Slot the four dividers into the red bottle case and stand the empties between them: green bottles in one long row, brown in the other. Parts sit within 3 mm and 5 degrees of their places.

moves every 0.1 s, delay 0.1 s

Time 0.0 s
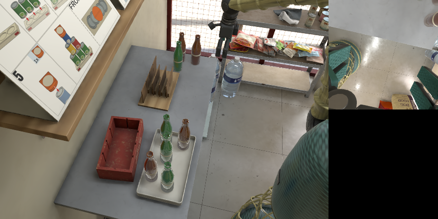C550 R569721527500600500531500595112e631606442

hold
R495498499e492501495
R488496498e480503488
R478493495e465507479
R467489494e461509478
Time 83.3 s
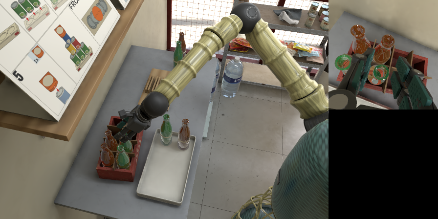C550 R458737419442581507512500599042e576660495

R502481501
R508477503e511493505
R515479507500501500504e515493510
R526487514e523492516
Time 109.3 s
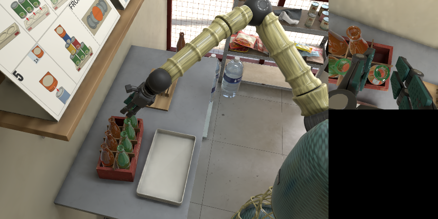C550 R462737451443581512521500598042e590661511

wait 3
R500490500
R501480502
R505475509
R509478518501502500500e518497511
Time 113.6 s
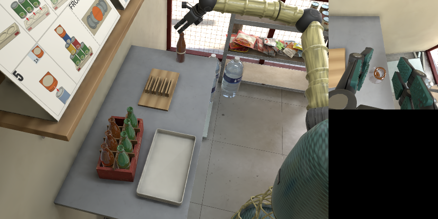C550 R523731585453581535560500580048e669700550

hold
hold
R499506499
R499514499
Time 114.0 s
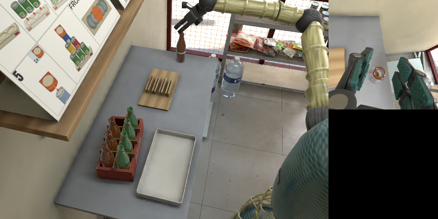C550 R523732586453581535560500580048e669701550

R500519499
R500518499
R500513499
R501508499500500500460
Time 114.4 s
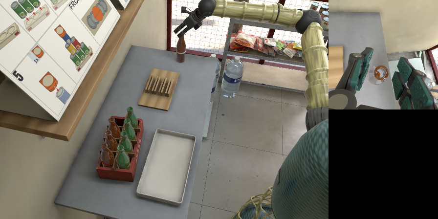C550 R523739585453581535560500580048e669703551

R501505499500500500460
R500502499500500500460
R499500499500500500466
hold
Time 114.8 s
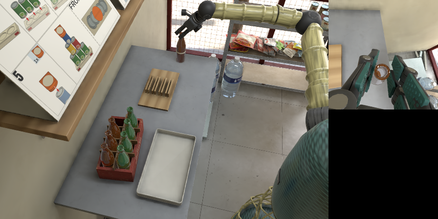C550 R523741586453581535560500580027e669703551

hold
R500500499
hold
hold
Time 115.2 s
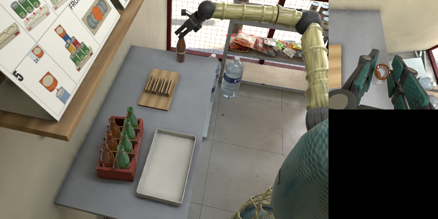C550 R523741586453581535560500580027e670703551

hold
R500490499
R499478498
R498466494e496491498
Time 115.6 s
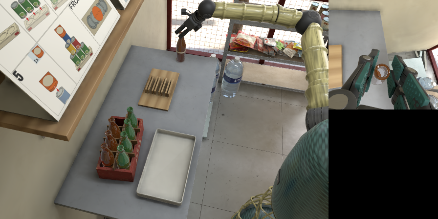C550 R523738586453581535560500580027e669702550

R497462486500499500500
R491470471500498500500
R485480458501497500500
R479489450501496500500
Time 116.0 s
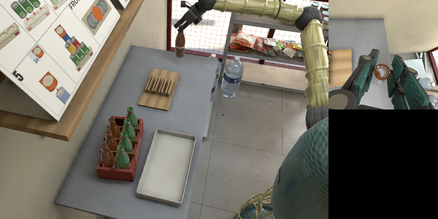C550 R520726576452581533558500582027e666695549

R474492448501495500500e482485496
R471493449500495500500
R469495452500496500500
R468494456500496500500
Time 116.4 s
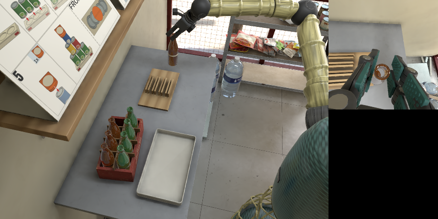C550 R507723554450581531552500585027e655685546

R468495458500495500500e471484492
R467495461500495500500e469485491
R467497464499496501500e467483488
R466497464499496501500e466483486
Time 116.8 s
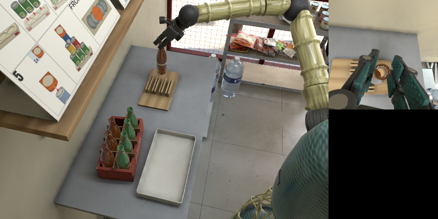C550 R492721536448581527547500588027e640676541

R464493459500495500500e464483484
R464492456500495500500e462483482
R465493458501496501500e463485481
R465494459500496501500e463486480
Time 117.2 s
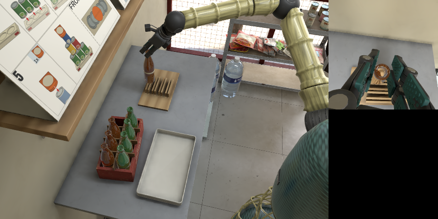C550 R476719517447581524541500591027e623669533

R466494459500496500500e463489480
R466494457500495500500
R467493456500495501500
R469493455500496501500e466491476
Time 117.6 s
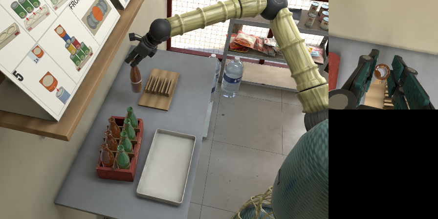C550 R461717499445581520534500594027e607664523

R471493454500496500500e467494476
R474494453501496500500e469494476
R477494451500495501500e472493476
R483495449500495501500e476492476
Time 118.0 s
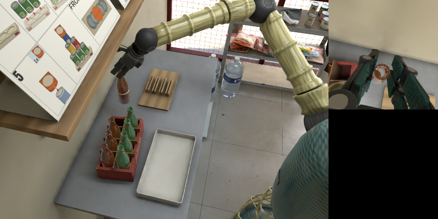C550 R449715479444581516528500596027e593661512

R488495448500496500500e479492476
R494493451500496500500e484492479
R500491456500496501500e490491483
R503489469e496492489
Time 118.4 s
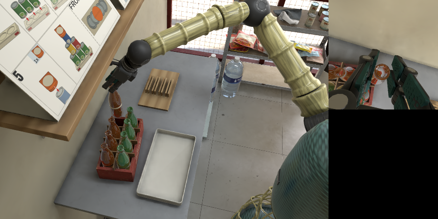C550 R445713457443581513522500597027e586657503

R503489482500499500500
R502494492
R501498497500499500500
hold
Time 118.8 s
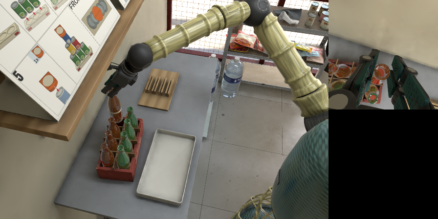C550 R446710452443581512521500598027e585656501

hold
hold
hold
R500500501
hold
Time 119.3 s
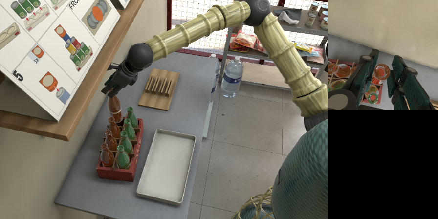C550 R446710453443581512521500598027e585656501

R501499501
R501499500
hold
hold
R501504500
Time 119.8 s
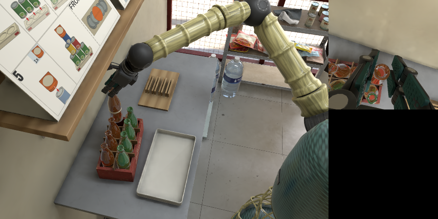C550 R446710453443581512521500598027e585656501

R501508500
R501510500
R501511500
R501517499
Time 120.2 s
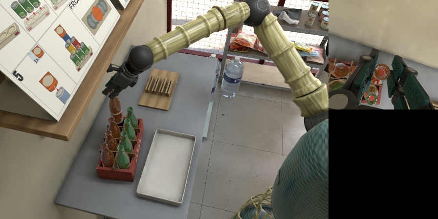C550 R446714453443581512521500598027e585657502

R500524499e495509504
R500532500e493512505
R500535500e493511504
R501533499e494510503
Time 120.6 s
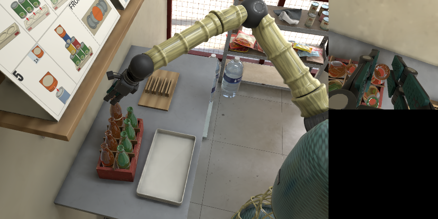C550 R446726453442581512521500598027e583661504

R501527498e494508501
R501519500e496506501
R501512500
R501505499
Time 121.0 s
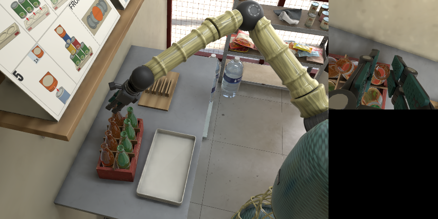C550 R446738453443581512521500598027e581664504

R501500499500500500515
R500499499
R500498500
hold
